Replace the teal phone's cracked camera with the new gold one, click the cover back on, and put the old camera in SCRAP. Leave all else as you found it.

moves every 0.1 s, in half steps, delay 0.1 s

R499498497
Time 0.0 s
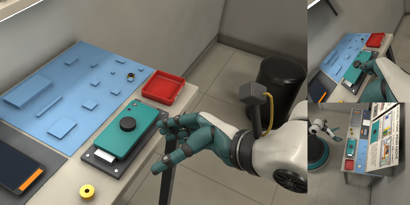C544 R510608335413549498511523597096t515488623i521606624m504606625r487607622l472604602e617624304

Rm500498500
Ri498500500m500481499r500489501l500498501
Ri496500500m500456485r500458494l502476507
Ri495500500m502445462r502437467l506446496
Rm502460457r503450448l507440468
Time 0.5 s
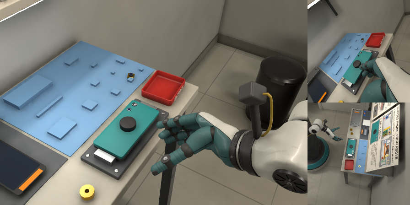C544 R510608335413549498511523597091t515488623i519605624m504583622r487589622l472597606e617624304

Ri498500500m502483470l505462455
Rl501489465
Rm500499494l500500486
Rm500500495r500501495l500501494
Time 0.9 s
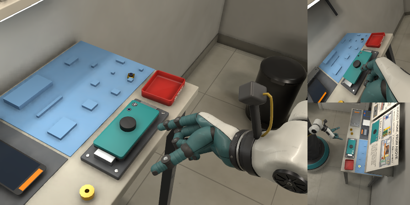C544 R510608335413549498511523597071t515488623i515605624m506543579r490539571l478538564e617624304

B504499503
B513498512
B525497522
B535496530
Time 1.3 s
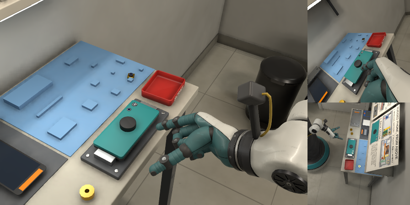C544 R508607334412548497509523597072t515488623i515606624m506543574r490540566l479539560e614624306

B540495534
B538495534
B531496528
B520497518
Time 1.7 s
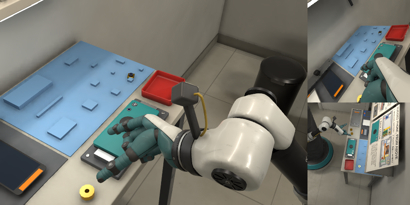C544 R483608330414549488500523597071t515488623i515606624m506543574r490540566l479539560e592624312

hold
hold
R507494497
hold
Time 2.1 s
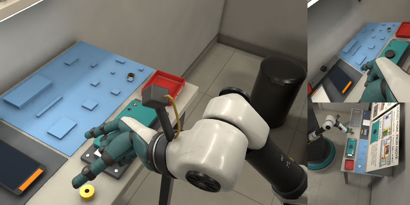C544 R480608329414549486498523597071t515488623i515606624m506543574r490540566l479539560e590624312

hold
hold
hold
hold
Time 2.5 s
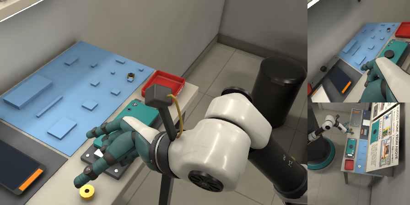C544 R480608329414549486498523597071t515488623i515606624m506543574r490540566l479539560e590624313

hold
R503500507504500505500t500509502i500492502
R504502517509498513500t500512501i500489501
R507504526511494519500t500513501i500487501
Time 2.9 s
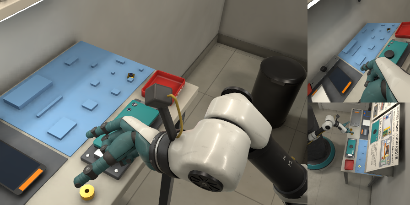C544 R480608329413548487497523597068t515490624i515603624m506543574r490540566l479539560e590624314

R510504528513492525500t500510497i500489494
R514504530515488529500t500510492i500488487
R516504531515484529500t500512484i500488483
R516502534515480529500t501509485i500496491
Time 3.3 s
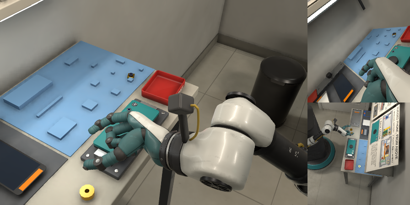C544 R482609335407535486490513599042t515507622i516584619m506543574r490540566l479539560e602622327

R515500536513478527500t500504492i501497495
R513498539513476525500t499501499i500499500
R510496540510476521500t500506500i501494498m500500498r500500498l500501498
R507496540510476518500t500503499i500498499m500500499r500500499l500500499
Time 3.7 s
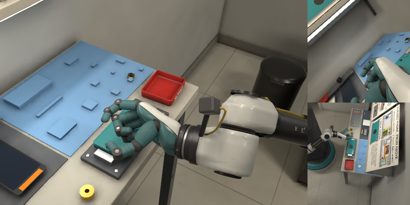C544 R485609342405520475474500597030t516515608i516578609m506543574r490540566l479539560e613613348

R505494537509476515500t501506498i501495498m500500498r500500498l501501498
R502494534509476513500t500498499i499502500m500500501r500500501l501500501
R501494532508476510500t500497499
R499494531508476510500i500503500
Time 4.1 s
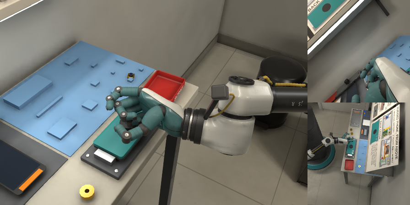C544 R486608350409512460458490590023t516520607i516574607m506543573r490540565l479539558e617600366

R501494529507478507500i500501500
R499496528507478504500
R497496524507478504500
R495498523508480503500
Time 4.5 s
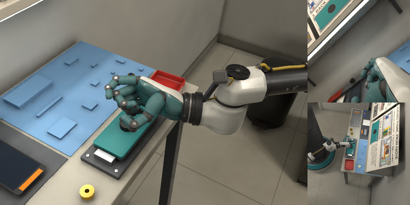C544 R487607355416510446445483582028t516517607i516577608m506543574r490540566l479539559e617591374

R494498520507482500500
R493496519506484499500
R493498519507484497500
R493498515508486495500
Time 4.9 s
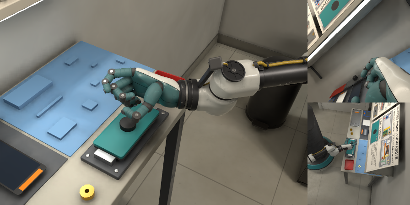C544 R486607360424512436435479573028t516517607i516577608m506543574r490540566l479539559e616588377

R494500510507490493500e499524483
R492498509505492492500
R493500507506494490500
R492498509509494489500e487468527
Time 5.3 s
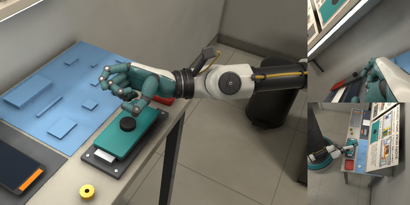C544 R485608363431518430428479566028t516517607i516577608m506543574r490540566l479539559e615592374

R493502507509492489500e485468526
R492500505508494488500e488488511
R492504502509496487500
R491502499510498485500
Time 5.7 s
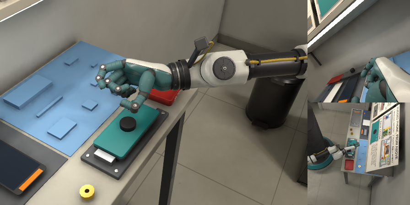C544 R484610365436527428423482561028t516517607i516577608m506543574r490540566l479539559e613587378

R492504497511502483500
R494504498509504482500
R495504497510506480500
R499504494511506479500
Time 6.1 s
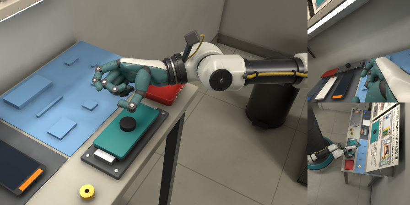C544 R483612366440540431421488561028t516517607i516577608m506543574r490540566l479539559e611593374

R500504493514508478500
R504504493515512476500
R507504493516516475500
R513506494516520475500
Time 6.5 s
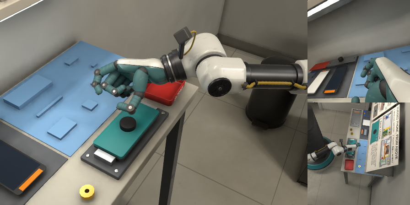C544 R483613366443554438423493564028t516517607i516577608m506543574r490540566l479539559e610596372

R517510496518524476500
R520514499517526478500
R522520500517526478500
R526524500516526479500
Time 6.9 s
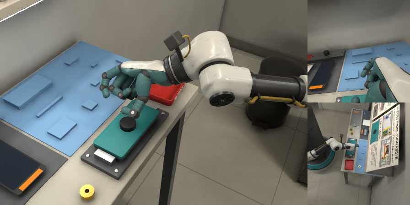C544 R486616366445569453434498575028t516517607i516577608m506543574r490540566l479539559e608603365

R527526498513524480500
R524522496508518484500
R516516494506512487500
R509510497505508492500
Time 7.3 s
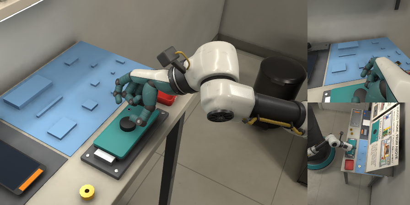C544 R492622367449580468447500585028t516517607i516577608m506543574r490540566l479539559e606612353

hold
hold
hold
hold
hold
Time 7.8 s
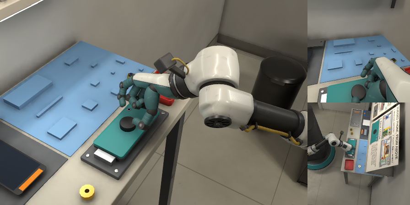C544 R493623367450582472450500586028t516517607i516577608m506543574r490540566l479539559e605614349

R499496494
hold
hold
hold
R500514500
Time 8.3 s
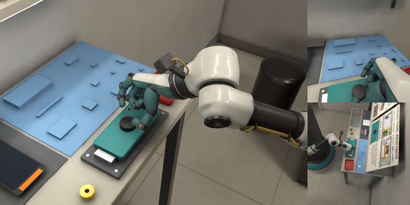C544 R493623366450582471450500586028t516517607i516577608m506543574r490540566l479539559e604614349

R500532500
R500538500
R499528497
R499514497
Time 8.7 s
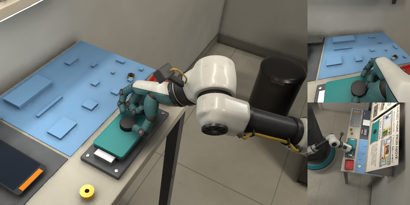C544 R493629367451582471450500586028t516517607i516577608m506543574r490540566l479539559e605615347

hold
hold
Rt501505500i501495500
hold
Ri500495500
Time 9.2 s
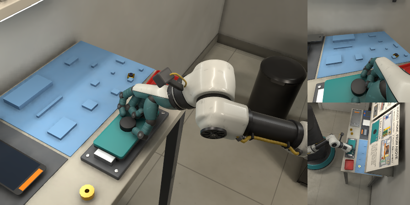C544 R493631367450582471450500586027t516517607i516576608m506543574r490540566l479539559e606616345

Rt500503500i500495500
Ri500495500
Ri500499500
hold
Rt500504499i501495498m500500499r500500499l500500499
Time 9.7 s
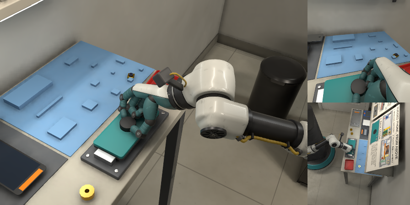C544 R493631367450582471450500586018t517523607i517570608m506543574r490540566l479539559e606616345

Rt501509497i502489496m500500497r500500497l500500497
Rt501512496i502486494
Rm500500497r500500497l501500497
R499492497t501513495i502486494m500500497r500500497l501501498
R499488497m500500497r500500497l501501498
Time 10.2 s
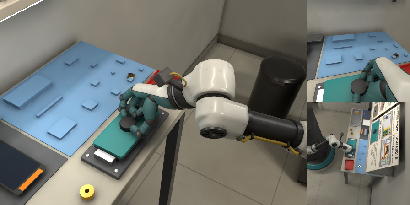C544 R493631367451582471450500586017t517523607i517569608m506544570r490540563l479539556e606616345

R499482497m500500497r500500497l500500498
R499476497499500502500m500500497r500500497l500500498
R501470498
R501472498m500500497r500501498l500501498
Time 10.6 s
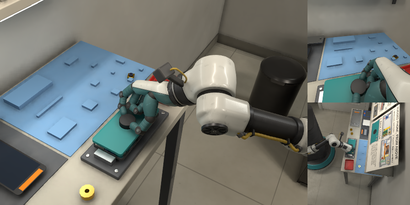C544 R493628366450582471450500586017t517523607i517569608m506544566r491540559l479540553e605615347

R500480500
R499490497
R499496497i503486494m500501498r499501499l500501499
hold
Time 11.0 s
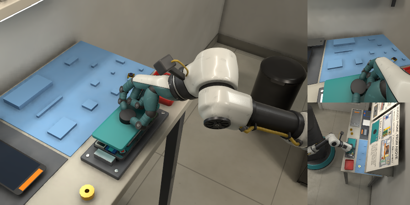C544 R493625367450582471450500586017t517523607i517569608m506544564r491541557l479541552e605614349

hold
R481498504t501512496i501488495r500501499
R459498512t501510496i501489495
R435500520i501490496r500501499
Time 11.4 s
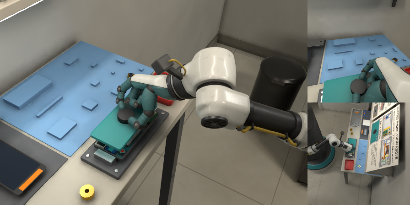C544 R491625367450582471450500586018t517523607i517569608m506545562r490542556l478542551e604614349

R417500525500498500500t501509497r500501499
R405500529t500508497i501491496
R402502530
R412512527
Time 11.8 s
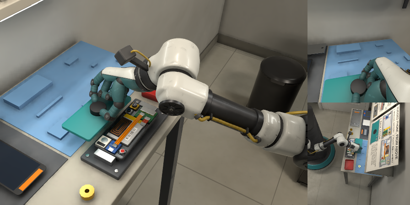C544 R474625373451582470449501586018t517523607i517569608m506545562r490543556l478542551e586616346

R426524524t500507497
R454538516i501492497
R480544506
R497538501
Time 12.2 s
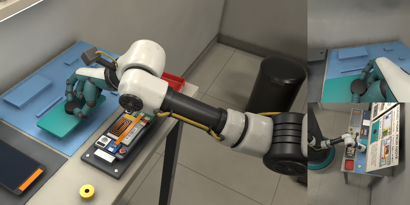C544 R461632378451582470449501586018t517523607i517569608m506545562r490543556l478542551e571613342

R501526498
hold
R501502498
hold
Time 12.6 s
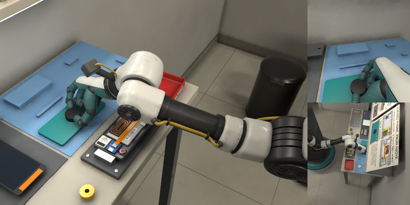C544 R461636378450582470449500586018t517523607i517569608m506545562r490543556l478542551e571614341

hold
Rt500504499i501496499
R502496497t501500500i500499500
Rt500498500i500502500
R501490498t499495500i499504500
R501476498t497492500i499509499m500499503r500499502l500499501
R506458499t498495500m500499507r500497503l501497503
